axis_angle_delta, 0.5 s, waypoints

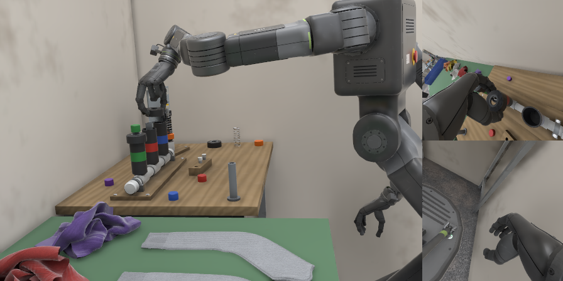R 59 -280 477, 0 0 -100, 100 0 0, 40, tips 15 20 124, 21 74 126, 4 75 125, -12 75 122, -28 77 109. L 567 268 1004, 0 0 -100, -27 -96 0, 47, tips 15 -13 125, 24 -75 125, 6 -75 126, -10 -42 56, -22 -41 51. Base. Camera -281 1353 1180, 51 -84 -20, -86 -51 -6

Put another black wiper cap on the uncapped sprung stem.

right position: 0.0 0.0 0.0; gripper: 4.0; thumb: 0.0 0.0 0.0; index: 0.0 0.0 0.0; ring: 0.0 0.0 0.0; little: 0.0 0.0 0.0
left position: -0.5 3.5 -0.8; rotation: 0.05 0.04 1.00 8.6; gripper: 3.2; thumb: 0.1 -2.1 -0.3; index: -0.1 0.9 -0.1; middle: 0.0 1.2 -0.3; ring: 0.0 0.0 0.0; little: 0.0 0.0 0.0
base: 0.0 0.0 0.0
